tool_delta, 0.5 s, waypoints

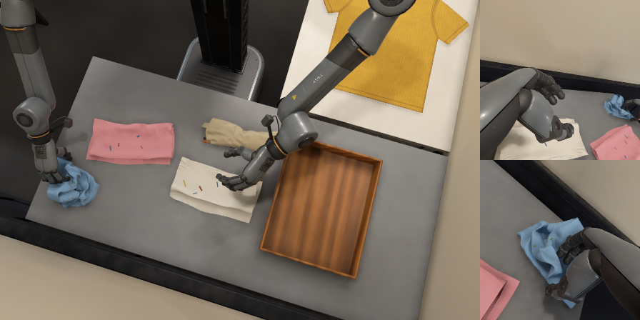R -566 1136 209, 8 99 -8, -10 -7 -99, 50, tips 17 14 124, 27 80 124, 6 80 125, -16 80 121. L -39 938 177, -80 58 17, 21 0 98, 46, tips 16 -15 123, 26 -78 125, 6 -78 124, -15 -78 121. Base. Camera 1165, 0 98 20, 100 0 0

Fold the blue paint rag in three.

R500500503500500500495t500505500i500497500m500497500r500497500 L500500500500500500501t500500500i500500500r500500500 B500500500
